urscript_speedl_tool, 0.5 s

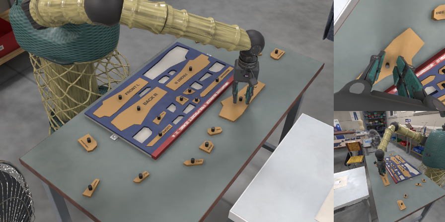R 266 958 1038, 0 100 0, -99 0 13, 32. Base. Camera 996, 0 71 71, 100 1 0

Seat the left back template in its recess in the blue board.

speedl(in_tool([0.001, 0.000, 0.036, 0.00, 0.00, 0.00]), a=5)
rq_move(182)
set_base([0.000, 0.000, 0.000])
